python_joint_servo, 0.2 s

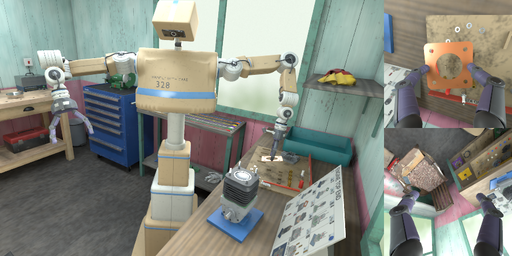R joints 61 70 -45 107 -84 3 15, 405 -371 1152, 30 33 -89, -35 91 22, 120, tips 0 -68 146, 0 68 147. L joints 41 108 -97 115 -25 1 72, 143 527 983, 17 -15 -97, -93 32 -21, 78, tips 0 48 146, 0 -47 147. Torso joints 687. Base. Camera 1193 97 1519, -93 0 -36, -3 100 6
right.servo_j([1.073, 1.220, -0.785, 1.862, -1.461, 0.045, 0.257])
right.gripper.move(0.120)
right.move_thumb(0.000, -0.068, 0.146)
right.move_index(0.000, 0.068, 0.147)
left.servo_j([0.719, 1.889, -1.692, 2.008, -0.428, 0.019, 1.261])
left.gripper.move(0.078)
left.move_thumb(0.000, 0.048, 0.146)
left.move_index(0.000, -0.047, 0.147)
torso.move(0.687)
base.move(0.000, 0.000, 0.000)

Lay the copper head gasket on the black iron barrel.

right.move_index(0.000, 0.067, 0.147)
left.servo_j([0.714, 1.886, -1.611, 2.072, -0.502, -0.041, 1.161])
left.gripper.move(0.063)
left.move_thumb(0.000, 0.024, 0.143)
left.move_index(0.000, -0.012, 0.140)
